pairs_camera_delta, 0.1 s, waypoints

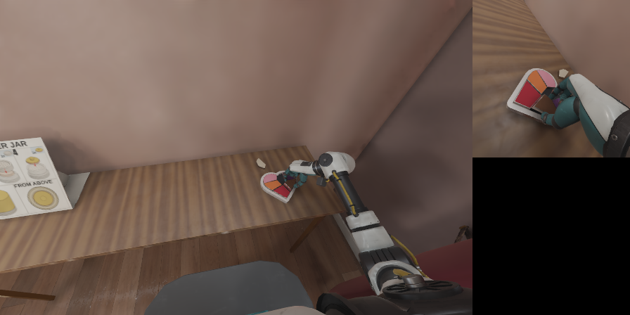R 239 107 775, -14 68 72, -77 -53 35, 19, tips 15 23 125, 15 70 126, 6 44 66, -10 42 59, -22 41 54. Base. Camera 691, 0 -67 -75

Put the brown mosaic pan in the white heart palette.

position x=+0 y=+5 z=+5 rotation rx=-0.4 ry=-0.6 rz=-0.1 grip=-14 thumb thumb_x=-1 thumb_y=+6 thumb_z=-1 index index_x=+0 index_y=-7 index_z=-1 middle middle_x=+0 middle_y=+0 middle_z=+0 ring ring_x=+0 ring_y=-1 ring_z=+1 little little_x=+0 little_y=+0 little_z=+0 | base forward=+0 left=+0 turn_left=+0.0
